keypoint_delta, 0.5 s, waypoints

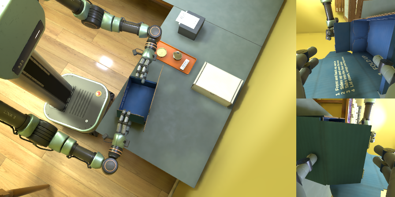R -103 1070 208, 30 18 94, -5 -98 20, 106, tips 0 -63 145, 12 60 147, -12 60 147. L -39 1049 405, -28 17 -94, 11 98 15, 104, tips 0 61 145, 12 -60 147, -12 -60 147. Base. Camera 1198, -1 96 28, 100 1 0

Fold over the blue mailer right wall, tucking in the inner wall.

R502505503499484502501520496t500514500i500490500m500489500 L500510501501520503499479496t500520494i500500500m500500500 B500500500
